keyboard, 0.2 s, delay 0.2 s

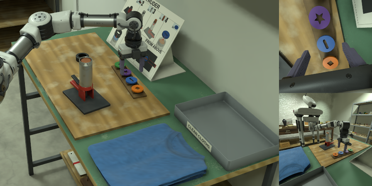R 22 1001 1674, 0 100 0, 92 0 39, 75. Base. Camera 1087, 3 55 83, 100 -5 0

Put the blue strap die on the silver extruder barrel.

> f4 x13
